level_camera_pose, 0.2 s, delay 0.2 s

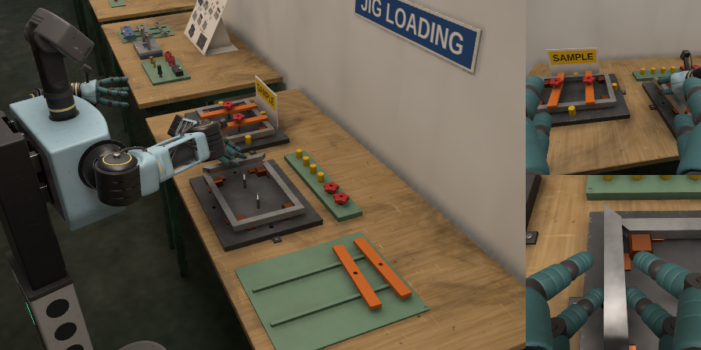R -122 890 1517, 71 65 28, 36 0 -93, 33, tips 19 -24 131, 19 25 131, -19 17 133, -19 -15 132. L -485 700 1646, 97 12 20, 20 -1 -98, 112, tips 19 66 131, 19 -66 131, -19 -66 131, -19 66 131. Base. Camera 966, -2 54 84, 100 4 0
R470722629571565528536500407033t500500500i500500500m500500500r500500500 L379675661597512520520499402112t500500500i500500500m500500500r500500500 B500500500

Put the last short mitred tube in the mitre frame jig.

R469724628571565527535500406032m500491497r500509497
